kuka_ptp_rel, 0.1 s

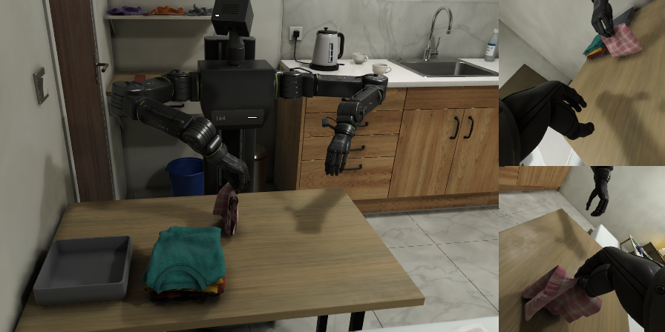R joints 99 36 -104 87 126 -54 -50, 538 -67 896, 0 2 -100, 4 100 2, 0, tips 9 40 101, 17 46 105, 3 50 106, -11 42 102, -23 43 92. L joints 93 81 -96 126 78 -41 14, 471 246 902, 14 -10 -99, -81 57 -17, 29, tips 12 -19 104, 18 -61 105, 3 -61 105, -11 -61 102, -23 -63 92. Torso joints 614. Base. Camera 1656 -239 1489, -89 17 -42, 17 98 2

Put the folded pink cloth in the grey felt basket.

R: PTP_REL {A1 0.25, A2 1.10, A3 0.31, A4 0.47, A5 0.31, A6 0.02, A7 0.12}
L: GRIP(29.4)
